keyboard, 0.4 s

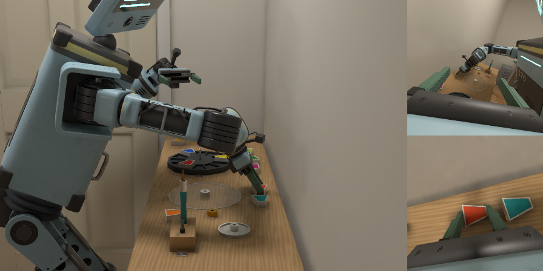R 168 595 1637, 53 85 -2, -4 0 -100, 52. L -73 333 2000, 37 7 -93, -93 -3 -38, 110. Base. Camera 621, 0 26 97, 100 0 0

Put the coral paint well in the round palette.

R> r6 x13
